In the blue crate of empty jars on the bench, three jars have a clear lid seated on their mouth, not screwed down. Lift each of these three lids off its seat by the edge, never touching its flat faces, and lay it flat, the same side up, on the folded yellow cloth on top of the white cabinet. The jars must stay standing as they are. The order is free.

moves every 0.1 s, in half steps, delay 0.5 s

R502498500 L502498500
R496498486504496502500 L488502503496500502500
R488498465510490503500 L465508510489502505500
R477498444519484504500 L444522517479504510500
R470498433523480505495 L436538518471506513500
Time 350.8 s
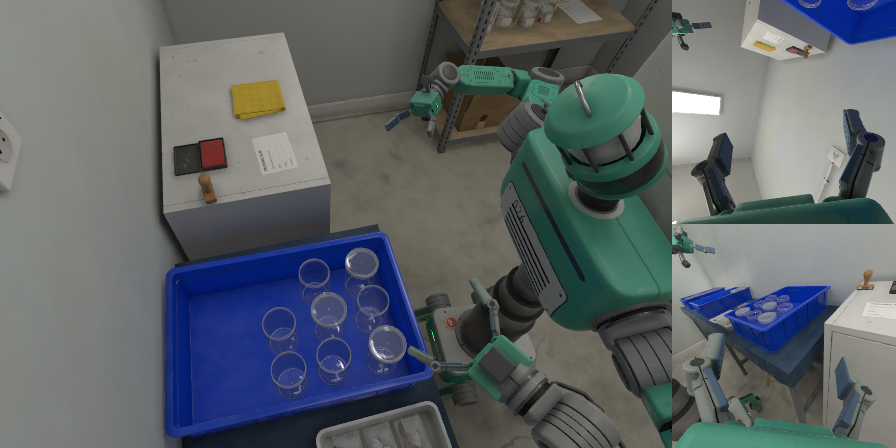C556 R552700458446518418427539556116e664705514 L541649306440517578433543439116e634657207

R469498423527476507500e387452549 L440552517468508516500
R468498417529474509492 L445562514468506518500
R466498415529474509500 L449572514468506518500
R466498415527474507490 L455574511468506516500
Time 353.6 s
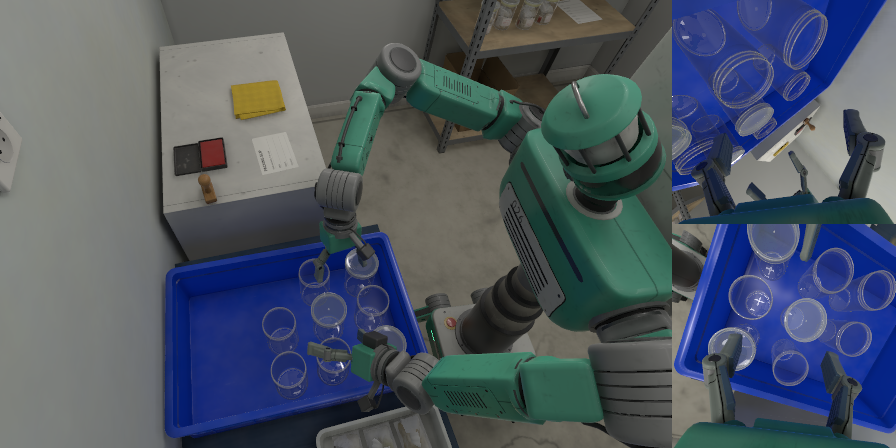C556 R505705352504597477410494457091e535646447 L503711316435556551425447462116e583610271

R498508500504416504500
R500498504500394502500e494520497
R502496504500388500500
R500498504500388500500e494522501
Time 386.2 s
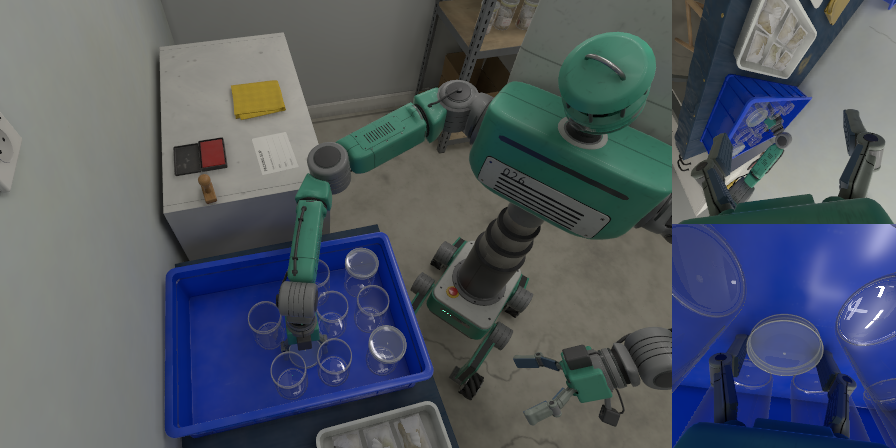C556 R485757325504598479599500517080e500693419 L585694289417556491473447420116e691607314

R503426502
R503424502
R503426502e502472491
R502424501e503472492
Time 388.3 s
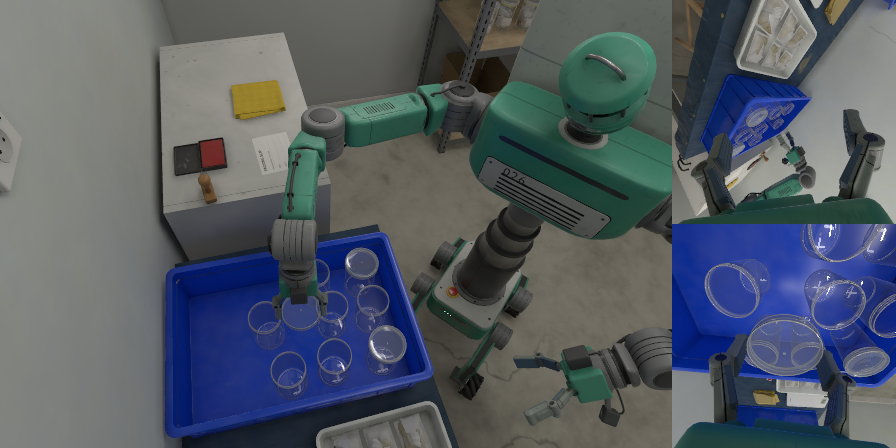C556 R484708334501598479600501505080e495670428 L585694289417555491473447420116e690607314

R468492609500536500500
R470498611500536500500e504514589
R471496609503536500500
R470498606503536500500
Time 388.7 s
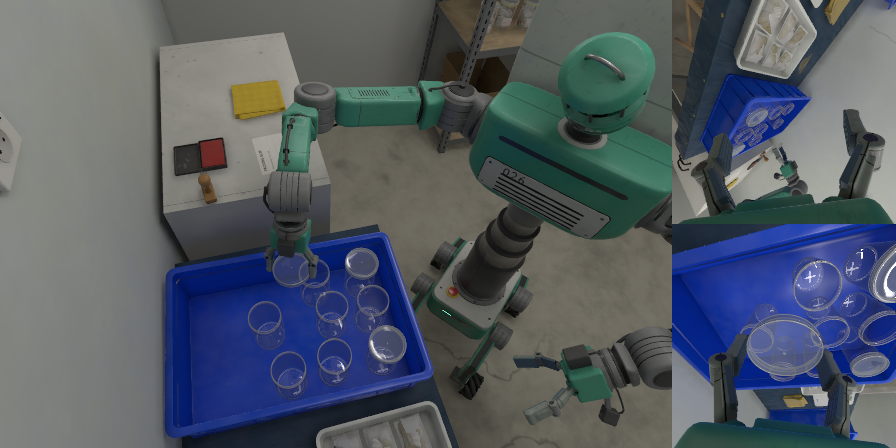C556 R478702356495598479598500479080e490670449 L585694290417556491473447420116e691607314

R469496608500536500500
R471496609500536500500
R470496611501536498500
R471496609501536498500
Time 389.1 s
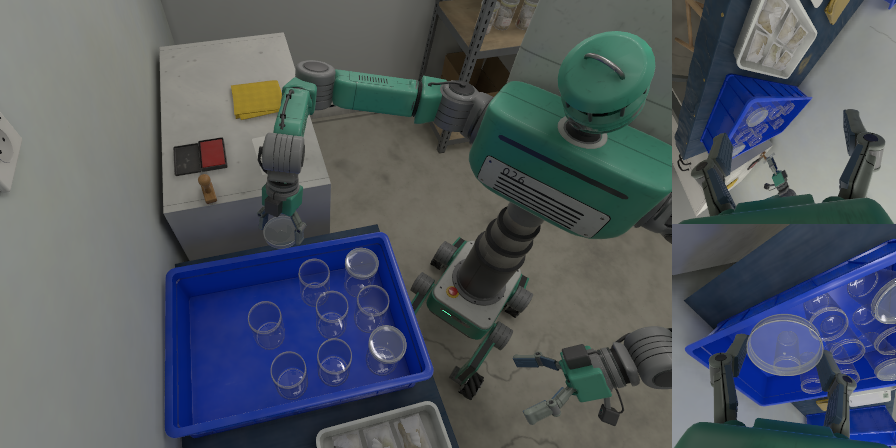C556 R471701379490597480589500454080e490671471 L585694290417556491473447420116e690606314

R469496608502536501500
R471496609502536501500
R472496608500534500500
R471496609500536500500
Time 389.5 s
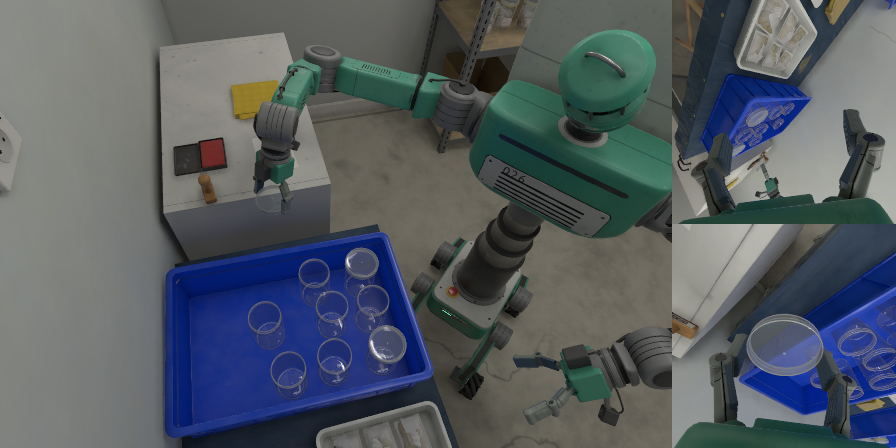C556 R463701405485598484571499429080e496672494 L585694290417556491473447420116e690606314

R469496608502536501500
R469496608502536501500
R469496608500536500500
R471496609501536498500
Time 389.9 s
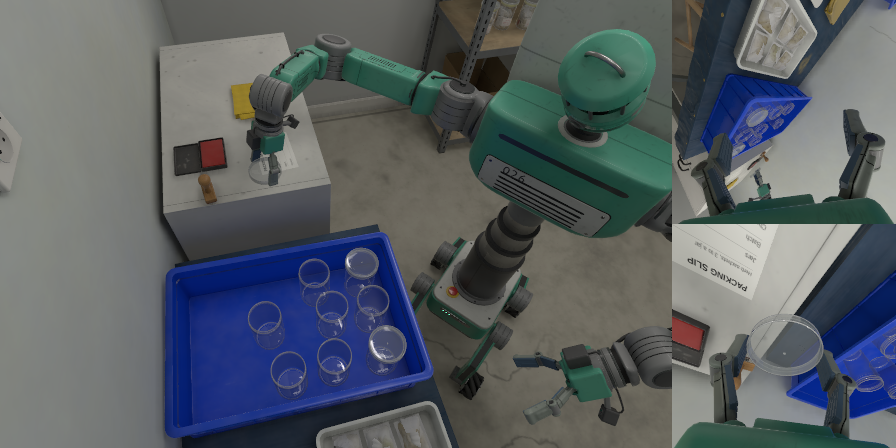C556 R456701429482598489550499413080e503675508 L585694290417556491473447420116e690606314

R472496608503536500500
R472496608502536501500
R470496606502536501500
R469498608502536501500
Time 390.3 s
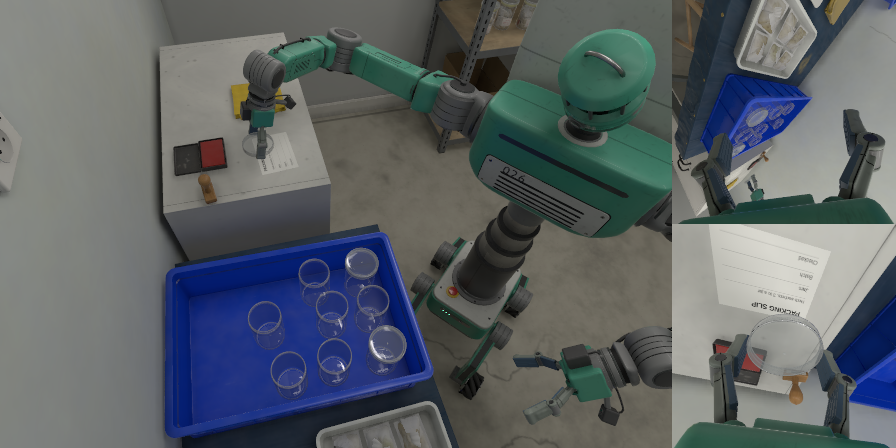C556 R449701452479598494525499403080e511677519 L585694290417556491473447420116e690606314

R471500609502536501500
R471504609502536501500e515496514 Le497500500
R472508608502536501500
R473516596502536501500
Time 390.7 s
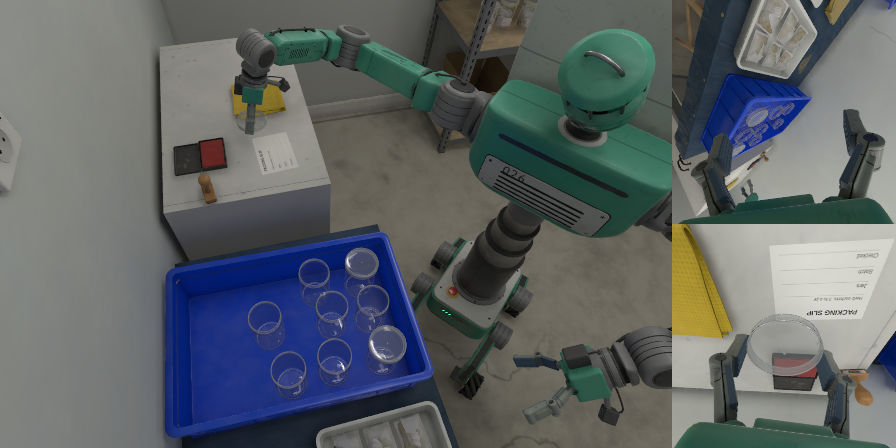C556 R443702472479598499502499400080e515679523 L585694290417556491473447420116e690607314

R479524580500536503500
R487530553502530501500
R494530531502524501500
R499518512502514501500
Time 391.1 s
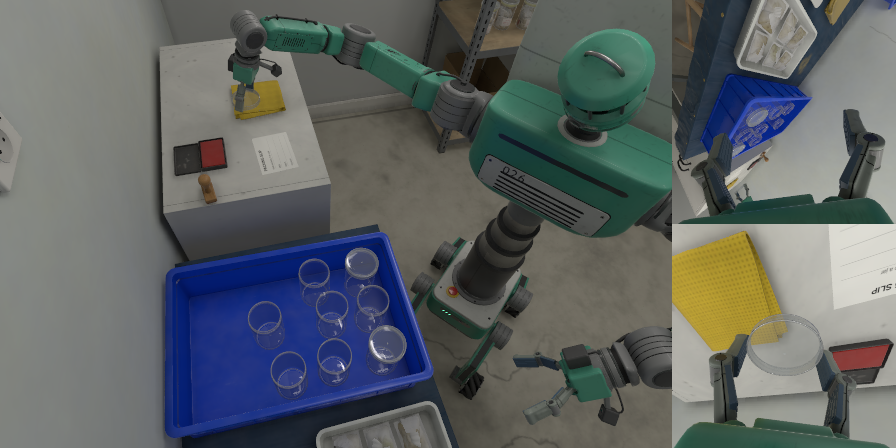C556 R435703498480598505472500404080e519679527 L585694290417556491473447420116e690607314

hold
R504496498
hold
hold
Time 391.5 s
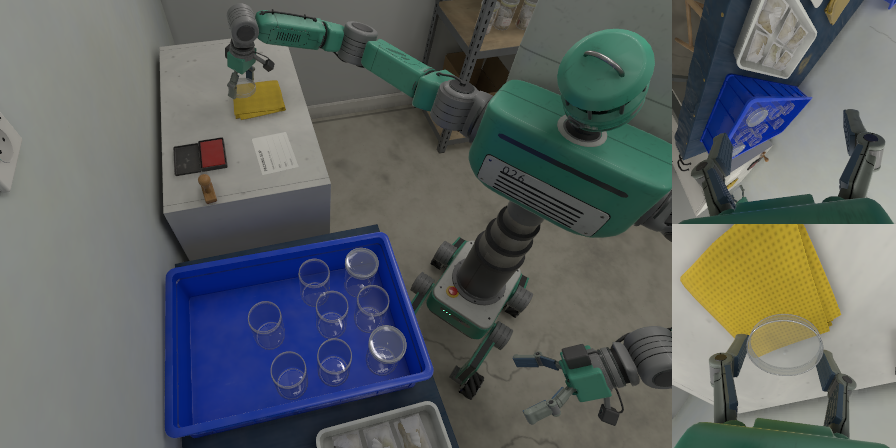C556 R431709513482598510450500413080e520679528 L585694290417556491473447420116e690607314

hold
hold
R502496497
hold
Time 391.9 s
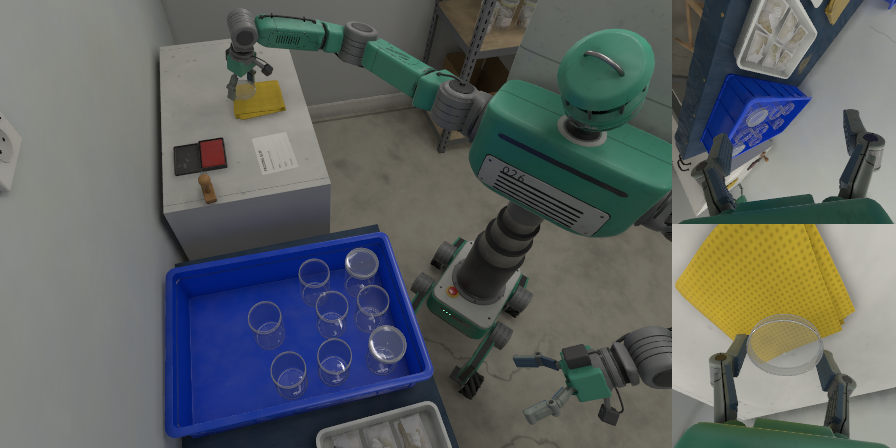C556 R431711514482598511447500415080e520680528 L585694290417556491473447420116e690607314

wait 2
R507500475
R510506452
R511514450
R509520466498500499500
R505514484
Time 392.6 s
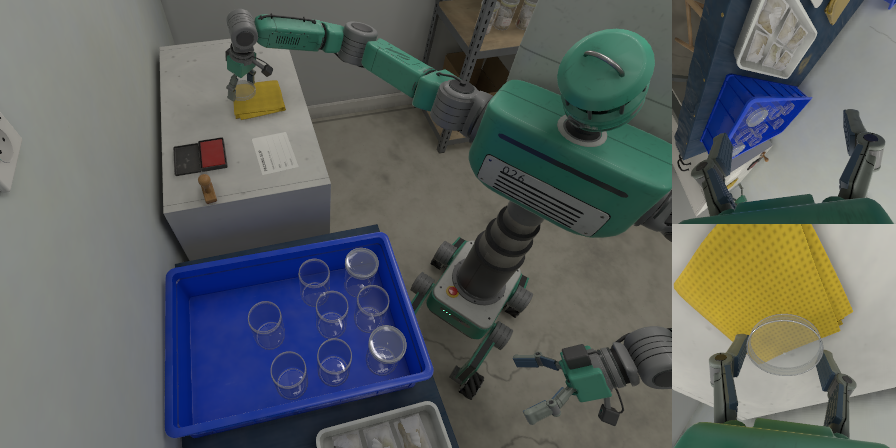C556 R431711514482598511447500415080e520680528 L585694290417556491473447420116e690607314

hold
hold
hold
hold
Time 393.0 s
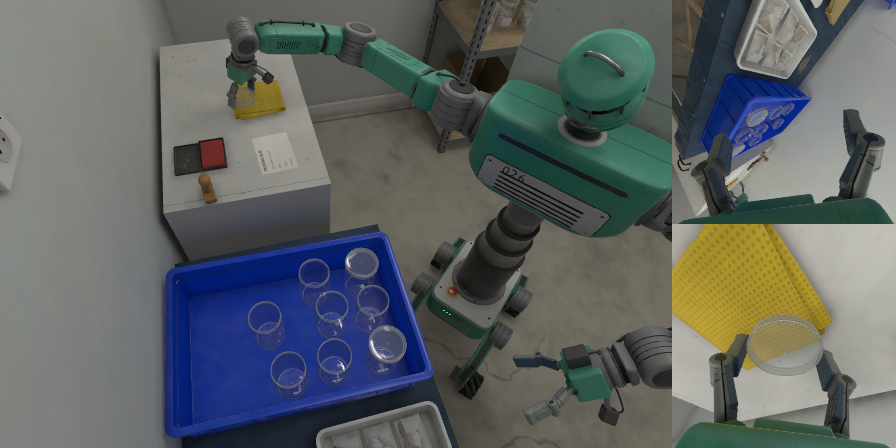C556 R432713506482598512447500415080e520680528 L585694290417556491473447420116e690607314

hold
R503494502
hold
hold
hold
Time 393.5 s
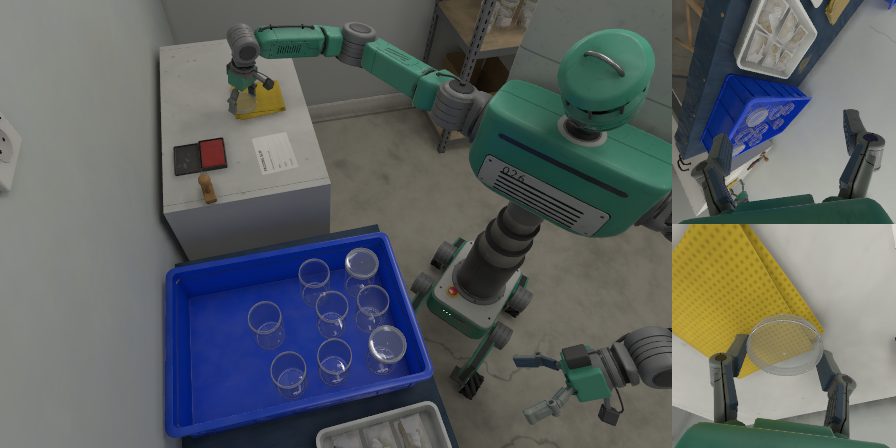C556 R432715504482598511447500415080e520680528 L585694290417556491473447420116e690607314

R504500501
R504504501
R503506500
R503506500
R503496500
hold
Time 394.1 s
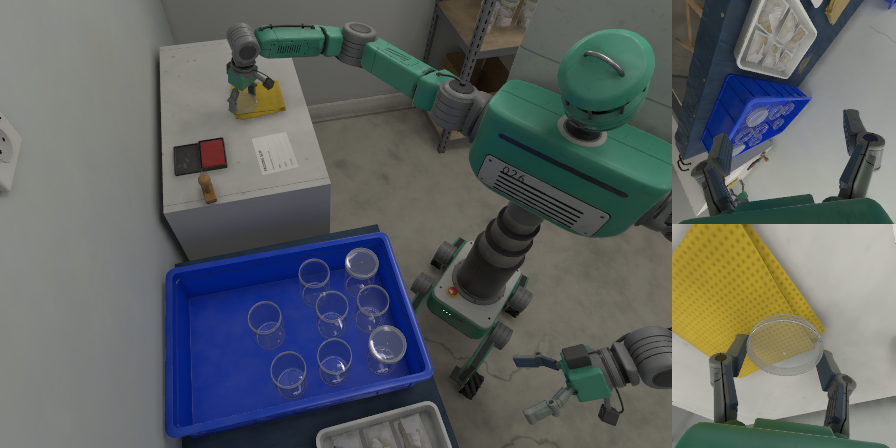C556 R432716504482598511447500415080e520680528 L585694290417556491473447420116e690607314

hold
hold
hold
hold
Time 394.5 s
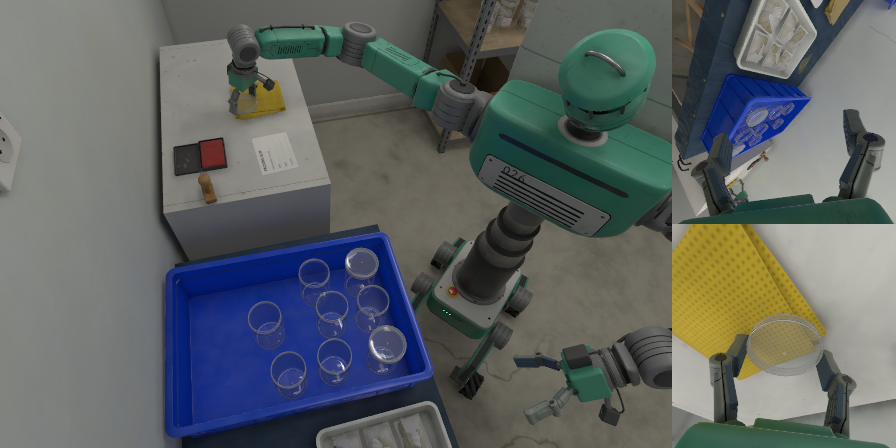C556 R432716504483598511447500415080e520680528 L585694290417555491473447420116e690607314

R503498500
R503500500
hold
hold
hold
R502496501499500502510
R502496501499500502507
hold
R503496500
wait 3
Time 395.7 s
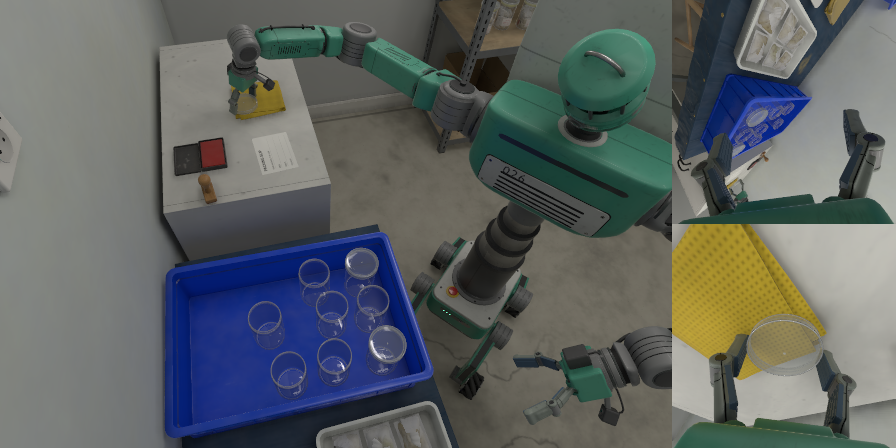C556 R432716504482598511447500415080e520680528 L585694290417556491473447420116e690607314

hold
R503484500
R503470500
R504456498498500499500
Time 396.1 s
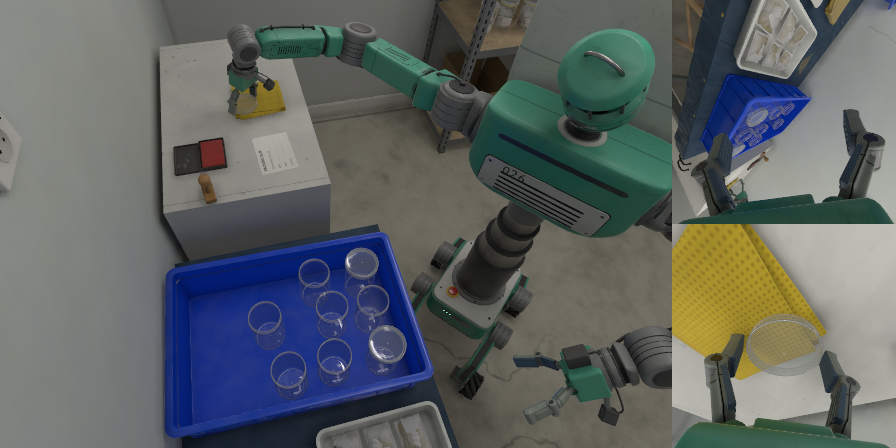C556 R432716504482598511447500415087e520680528 L585694290417556491473447420116e690607314

R505446494497500498500
R506440466494498498500
R510442435494498498500
R514454407494498498500
R517468394492498497500
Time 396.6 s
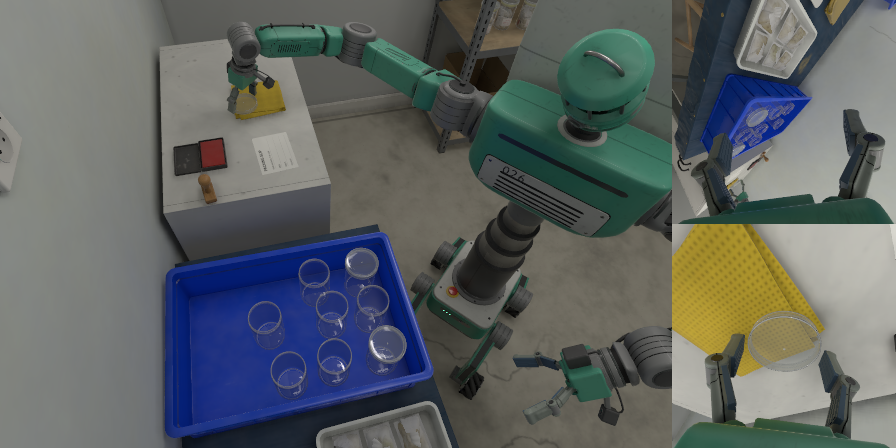C556 R432713504482598511447500415087e519680527 L585694290417556491473447420116e690607314

R518482390492498497500
R519490388491498498500
R519494388491496498500
R519496388491496495492
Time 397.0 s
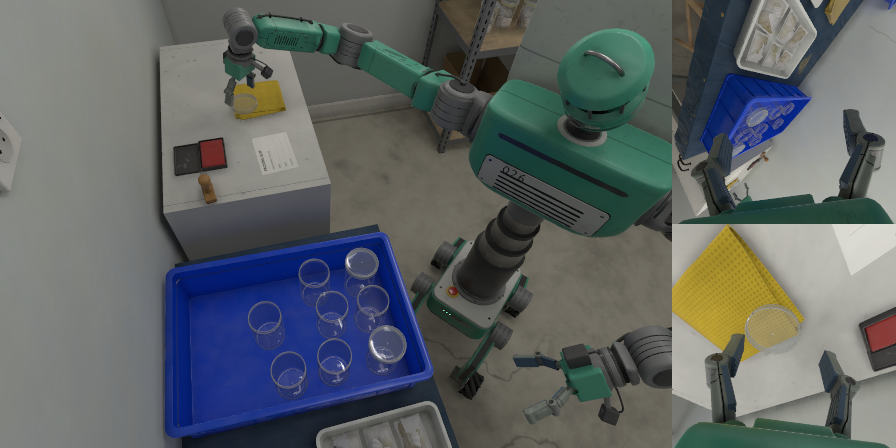C556 R433703497483598507448497415087e516678524 L585694290417556491473447420116e690607314

R517496387491498495500
R516496388491498498484
R516496391491498498500
R516496391491498498492
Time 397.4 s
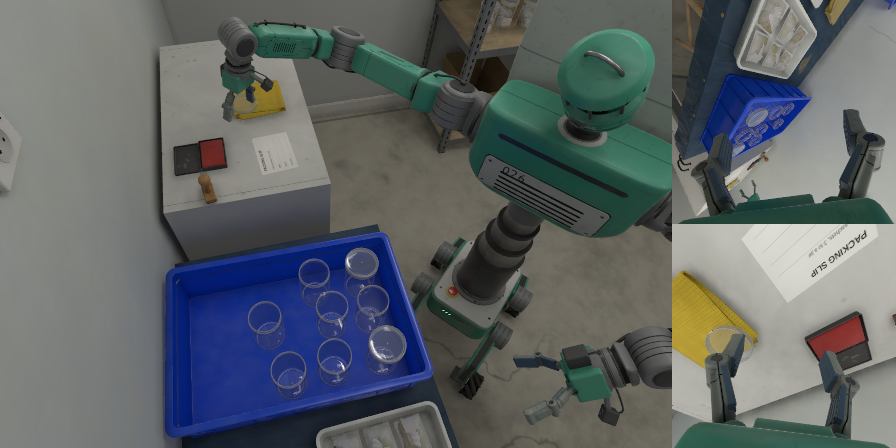C556 R437698471485599501449493414087e508676515 L585694290417556491473447420116e690607314

R516496388492498497500
R514498387492498497492
R514498387491498498500
R516496388490498497492e474500429
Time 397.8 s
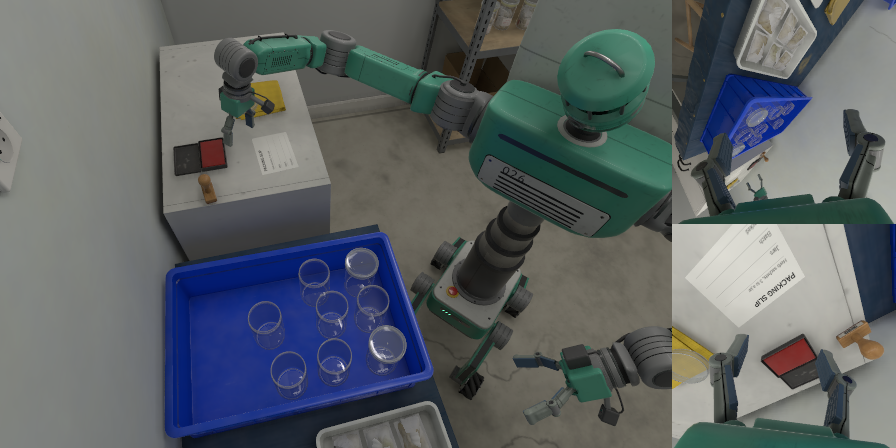C556 R439699450487599496450490414072e503674508 L585694290417556491473447420116e690607314

R515496390491496498500e476500423
R513500389491496498492
R513498389491498498500
R513498389491498498492
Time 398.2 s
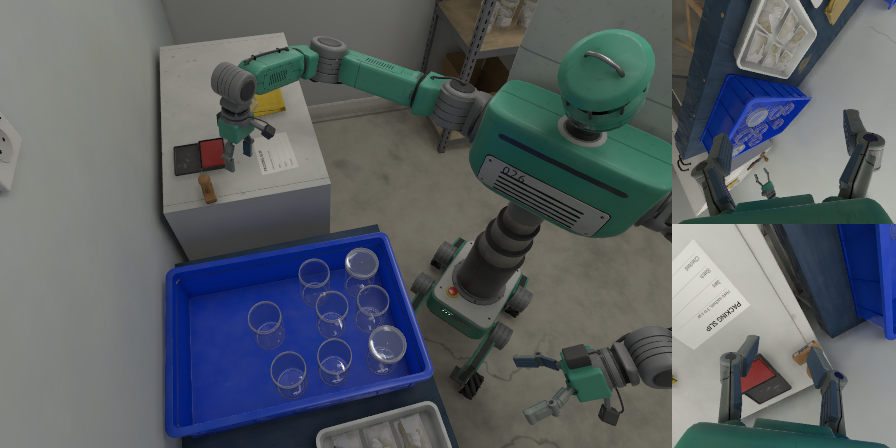C556 R442699426490599491451487414056e497671495 L585694290417556491473447420116e690606314

R512498390491498498500
R512500390491498498492e494498409
R512506390491498498500e498506405
R512516390491498498492e504508407
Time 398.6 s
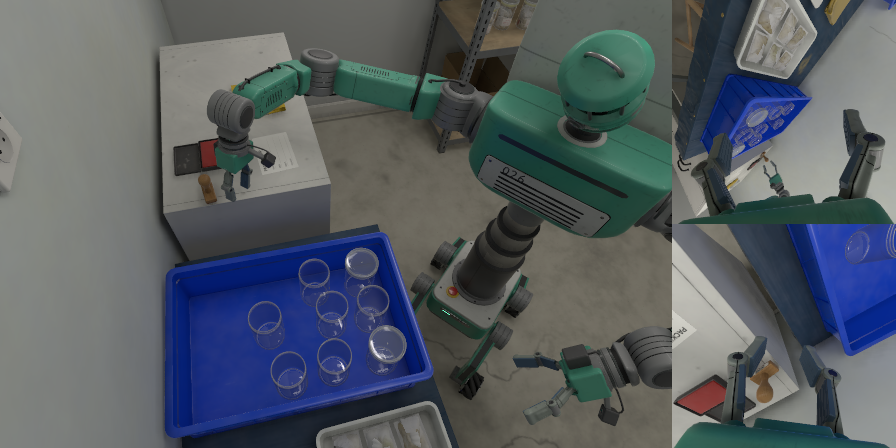C556 R445699399492598483453482414040e491670475 L585694290417556491473447420116e690607314

R511528395491498498500e509512411
R511542402491498498500e512518416
R508562415491498498500e512530423
R507578429491498498500e512540439
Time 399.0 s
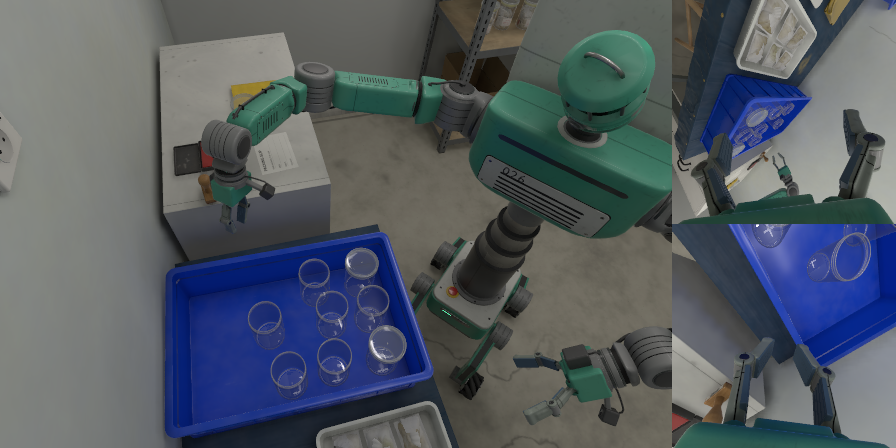C556 R446700378494598479453478414023e490668461 L585694290417556491473447420116e690606314

R506594454490498500500e507548468
R504602475490498500500e503554487
R502598494491498498500e501552498
R503586500491498498500e502546504
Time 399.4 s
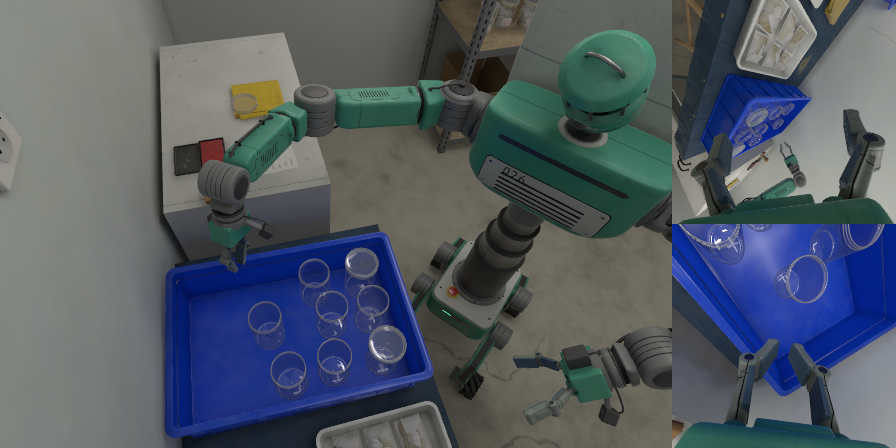C556 R448708353498596472454474415015e492672439 L585694290417556491473447420116e690606315

R503566502493498499500e502540501
R503548502494498501500
R502524501
hold
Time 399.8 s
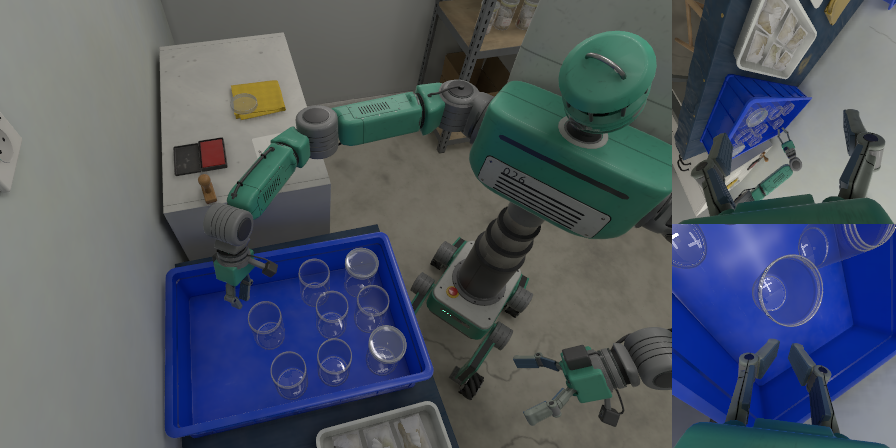C556 R449729343500594467455470416015e493683435 L585694290417556491473447420116e690606315

R503494502500500500500
R503494502
R503494500500498500500
R507496491500492500500
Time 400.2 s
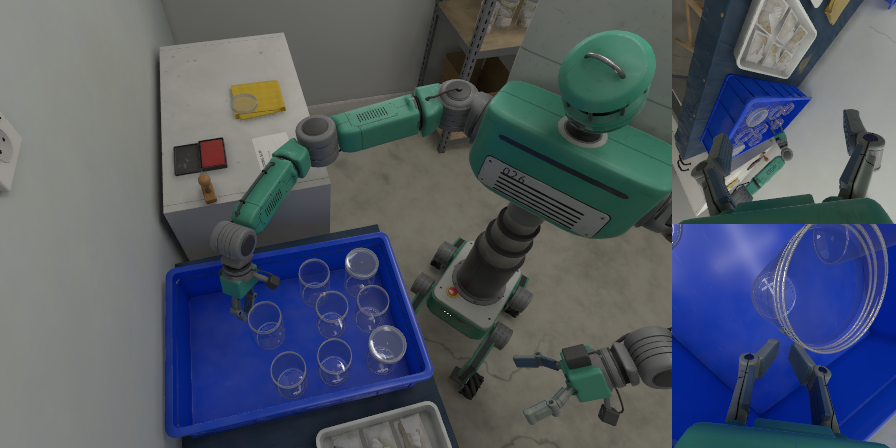C556 R449743343501593463456467417015e493689437 L585694290417556491473447420116e690606315

R514496483500486500500
R518496484500488500500
R520494490
R522494494
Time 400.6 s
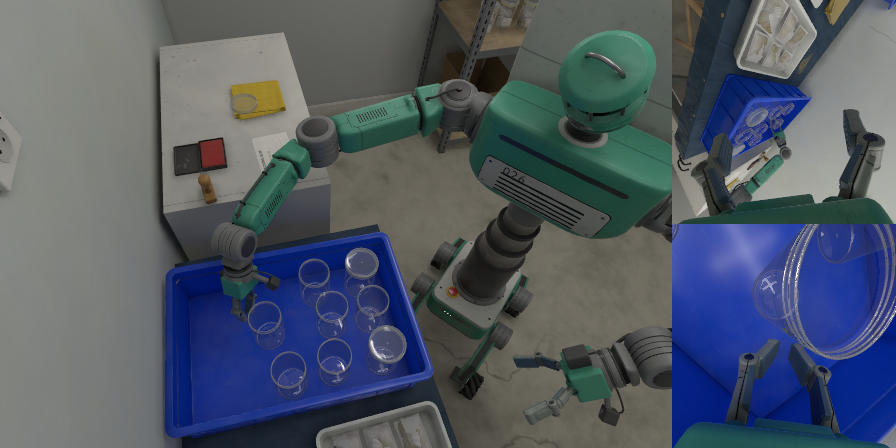C556 R449743344501593462456467417015e493689437 L585694290417556491473447420116e690606315

R522496494
R522496494
R522496494
R522496494
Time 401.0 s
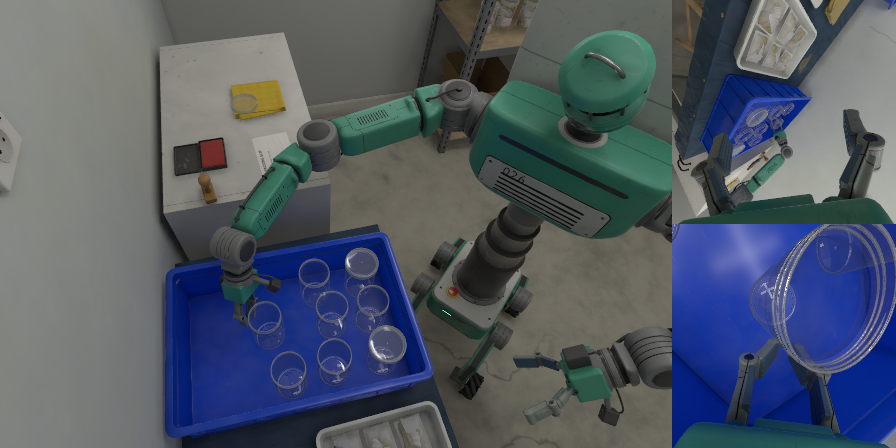C556 R451743340504593463462467413015e494688433 L585694289417556491473447420116e690606315

R521496493
R518496494
R515492497
R502478501
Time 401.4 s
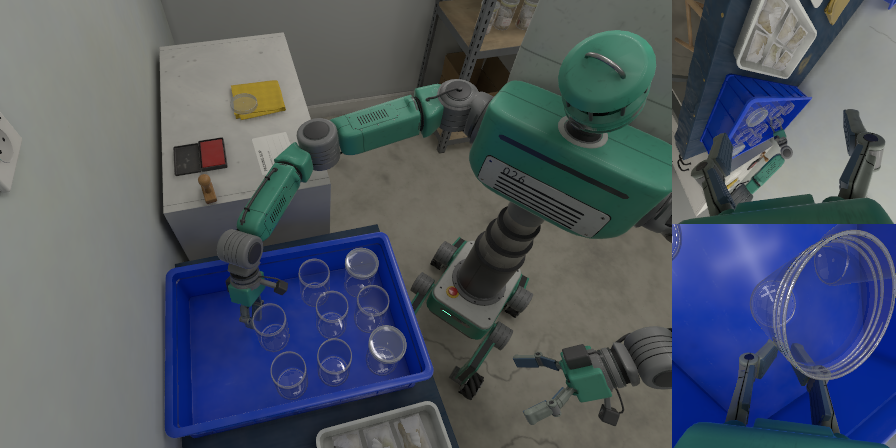C556 R455743339504593463462467413015e493688435 L585694290417556491473447420116e690606315

R489456507e502494494
R489428507
R495408506
R502398504
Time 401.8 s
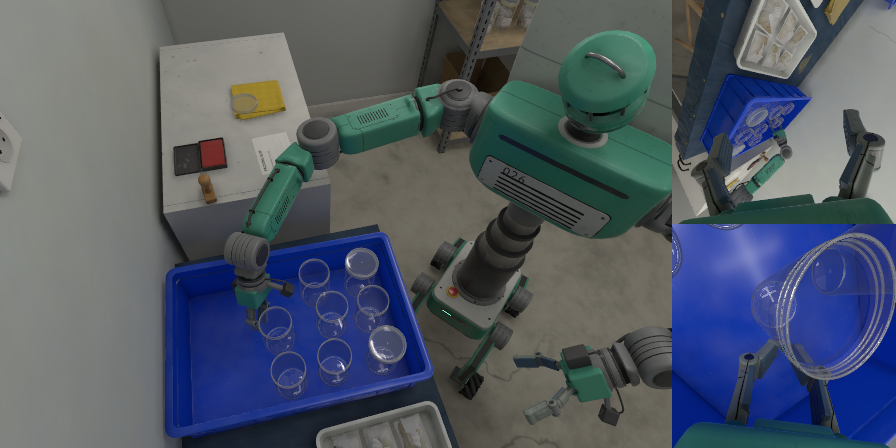C556 R459743338504593463463467413015e493688435 L585694290417556491473447420116e690606315

R508402506
R512420507e501472498
R512440507e503486500
R509466505e502492497
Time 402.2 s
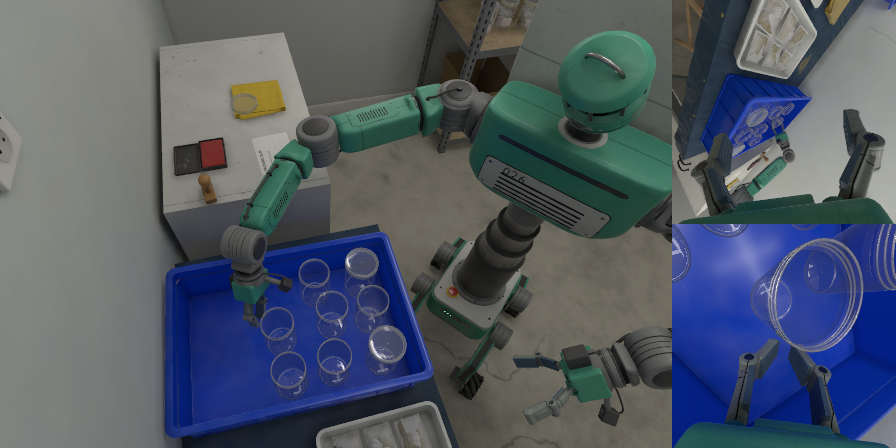C556 R457732339504593462462467414015e493683435 L585694290417556491473447420116e690606315

hold
hold
hold
R504496501
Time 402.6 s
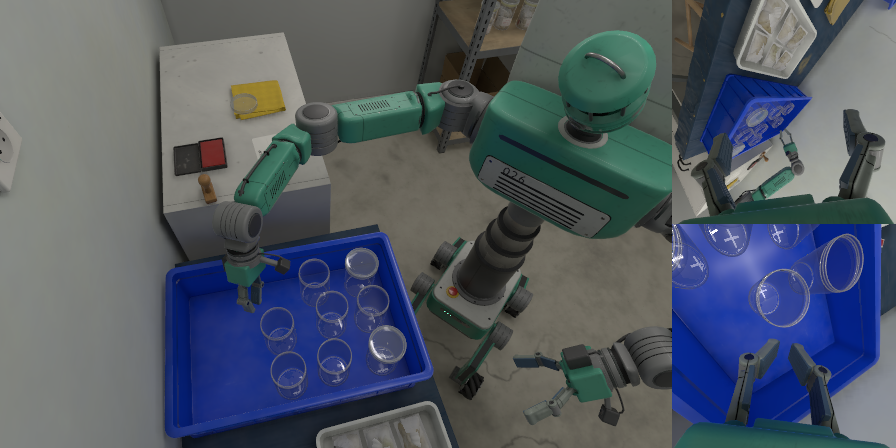C556 R458714340504593462463466414015e492676436 L585694290417556491473447420116e690606315

hold
hold
hold
hold
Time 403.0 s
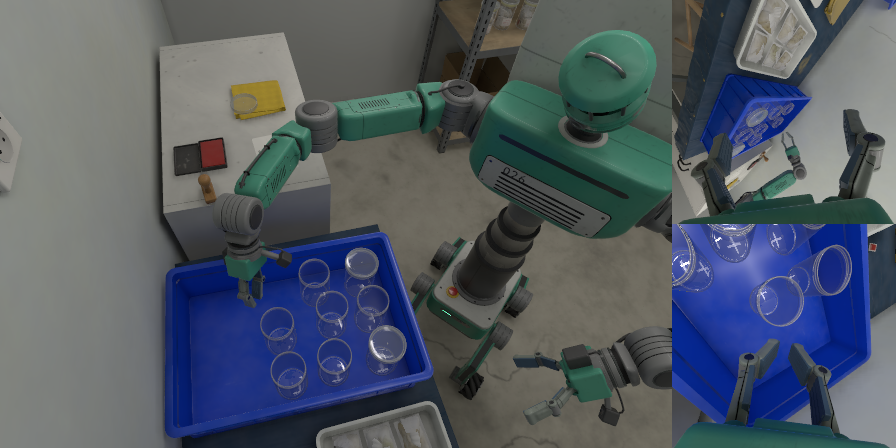C556 R458712340504593463462467414015e492675436 L585694290417556491473447420116e690606315

R517486498502492501500 L500506510495506496500
R529478495504482501508 L495516519491512493496
R540474491506472502500 L491526528484520488500
R543478490506464502516 L488530531481524485493
R551480487506462502500 L489532534479526484500
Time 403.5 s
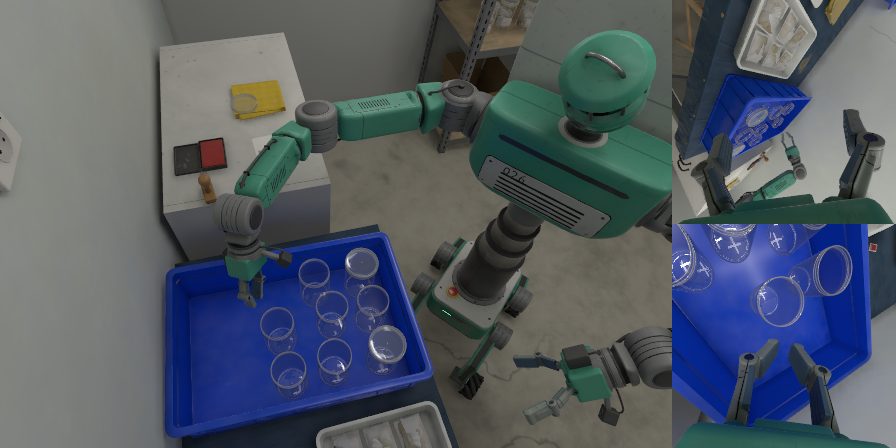C556 R458712340504593463462467413015e492675436 L585694290417556491473447420116e690606315

R557480486508462503511e512492461 L490532535480528487495
R564482484508460503500e515498461 L490530535479528488500
R565488485508462503508 L490530535479528488496e454504510
R564490486506462505500 L492526537479528488500e444496523
